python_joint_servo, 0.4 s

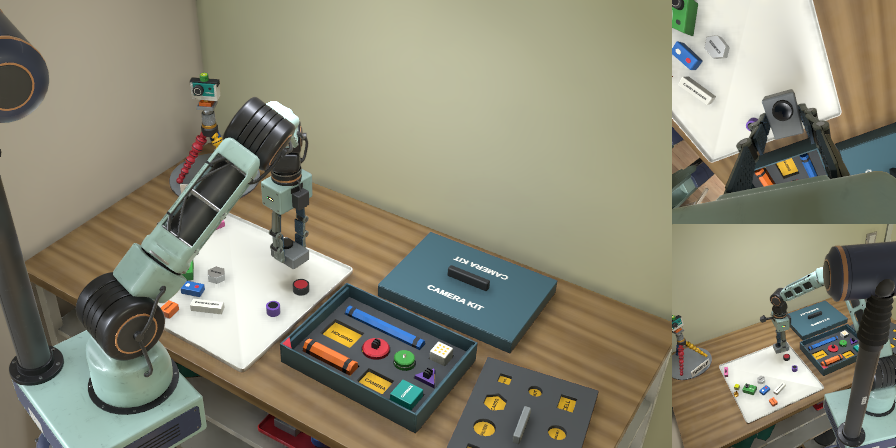R joints 1 50 39 90 -37 53 -46, 532 236 118, 1 1 -100, 99 12 1, 51. Torso joints 397. Base. Camera -359 -1008 1307, 51 62 -59, 77 -64 -1
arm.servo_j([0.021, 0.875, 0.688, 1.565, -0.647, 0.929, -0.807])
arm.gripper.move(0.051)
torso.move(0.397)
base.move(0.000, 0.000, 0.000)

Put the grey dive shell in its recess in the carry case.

arm.servo_j([0.274, 0.791, 0.733, 1.755, -0.682, 0.855, -0.989])
arm.gripper.move(0.041)
torso.move(0.396)
